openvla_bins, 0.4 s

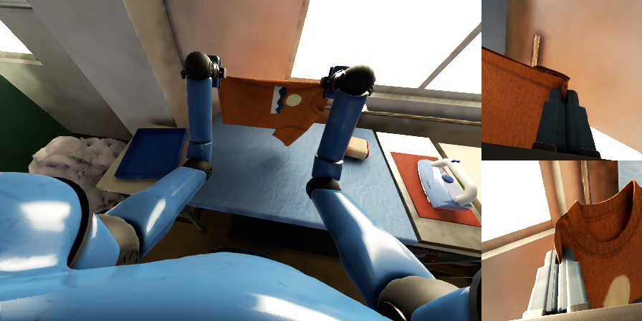R 326 -290 614, 14 -39 91, -8 91 40, 4. L -86 -348 656, 14 -38 91, 9 -91 -40, 4. Base. Head 10 55. Camera 1552, 0 -57 -82

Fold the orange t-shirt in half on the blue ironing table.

127 147 139 128 128 128 0 127 147 139 128 128 128 16 128 128 128 128 128
